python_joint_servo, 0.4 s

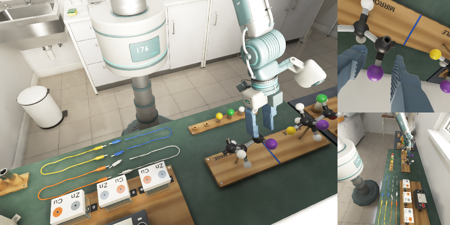R joints -11 60 84 15 15 1, 728 150 205, 33 13 -93, 5 99 16, 44. Torso joints 409. Base. Camera 914 -285 683, -61 31 -73, 49 87 -4
arm.servo_j([-0.188, 1.054, 1.465, 0.267, 0.270, 0.020])
arm.gripper.move(0.044)
torso.move(0.409)
base.move(0.000, 0.000, 0.000)

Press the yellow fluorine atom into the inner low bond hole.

arm.servo_j([-0.280, 1.010, 1.874, 0.281, -0.385, 0.127])
